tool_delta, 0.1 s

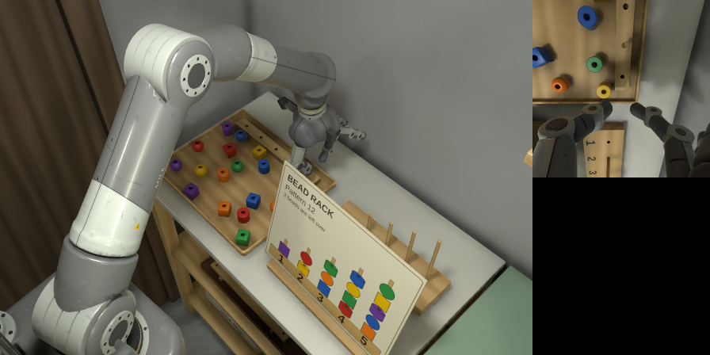R 70 1011 889, 7 100 5, 75 -8 65, 25, tips 0 -25 176, 30 124 157, 0 23 178, -30 125 157. Base. Camera 1116, -4 77 64, 100 5 0

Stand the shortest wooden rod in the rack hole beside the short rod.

R551503507500500500501t500500501i500500500m500500500r500499501 B500500500
